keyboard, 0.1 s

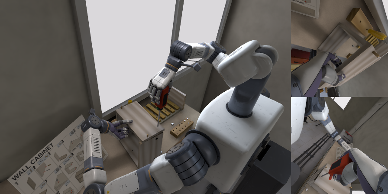R 87 559 661, -4 100 -4, -71 -6 -70, 36, tips 14 17 124, 20 68 126, 4 69 125, -13 62 122, -28 63 109. L -53 780 711, 90 -1 44, 0 -100 -2, 26, tips 15 -26 124, 24 -67 126, 6 -67 125, -10 -40 66, -22 -39 60. Base. Camera 1031, 2 64 77, 100 -4 0

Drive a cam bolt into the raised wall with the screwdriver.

R> a1 f2 x15
